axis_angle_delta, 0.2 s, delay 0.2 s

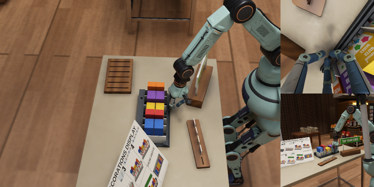R 440 165 42, 10 2 -99, 99 2 10, 13, tips 0 -14 147, 13 8 146, -13 7 146. Base. Camera 494 1274 1389, 7 -65 -75, -100 -8 -2

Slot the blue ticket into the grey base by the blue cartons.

position: 1.3 0.0 -0.1; gripper: 1.3; thumb: 0.0 0.1 0.0; index: 0.0 0.0 0.0; middle: 0.0 0.0 0.0
base: 0.0 0.0 0.0
